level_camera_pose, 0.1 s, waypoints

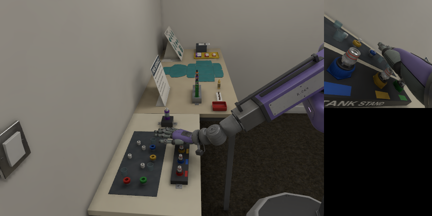R 0 668 888, -45 86 23, -77 -51 39, 26, tips 56 104 74, 27 141 92, 5 149 97, -18 141 93, -39 121 81. Base. Camera 671, -3 46 89, 100 6 0
R500667472455586523423449539026t500500500i500500500m500500500r500500500l500500500 B500500500

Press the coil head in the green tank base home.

R501666481456586525425449543027m500500501
